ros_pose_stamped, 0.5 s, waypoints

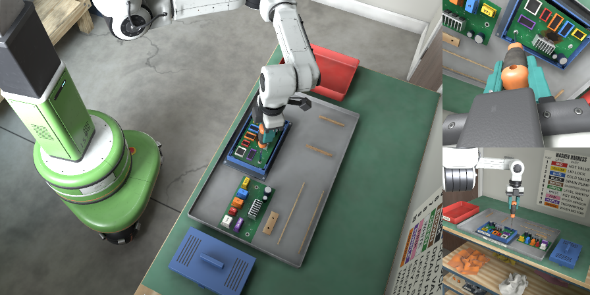R 737 -111 200, -2 -2 -100, -44 90 0, 31. Base. Camera 770 -750 1187, -13 49 -86, 97 24 -1
pose: {position: {x: 0.7369, y: -0.1108, z: 0.2005}, orientation: {x: 0.227, y: -0.974, z: 0.005, w: 0.013}}
gripper: {position: 0.0312}
base: {forward: 0.0000, left: 0.0000, turn_left: 0.000}

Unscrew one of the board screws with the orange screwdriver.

pose: {position: {x: 0.7311, y: -0.1080, z: 0.1982}, orientation: {x: 0.689, y: -0.724, z: 0.011, w: 0.013}}
gripper: {position: 0.0000}
base: {forward: 0.0002, left: -0.0002, turn_left: 0.000}
